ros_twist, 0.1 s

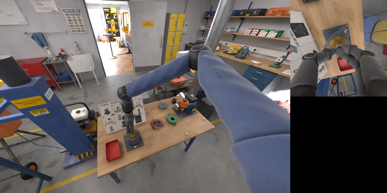R 582 116 188, -4 -2 -100, -100 -6 4, 13, tips 0 -18 176, 15 18 178, -15 17 178. Base. Camera 143 -2 887, 77 1 -63, 2 -100 0

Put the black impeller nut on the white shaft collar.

twist: {linear: {x: 0.003, y: -0.006, z: -0.001}, angular: {x: 0.04, y: 0.00, z: -1.55}}
gripper: {position: 0.000}
thumb: {thumb_x: 0.000, thumb_y: 0.000, thumb_z: 0.000}
index: {index_x: 0.000, index_y: 0.000, index_z: 0.000}
middle: {middle_x: 0.000, middle_y: 0.000, middle_z: 0.000}
cmd_vel: {linear: {x: 0.000, y: 0.000}, angular: {z: 0.00}}
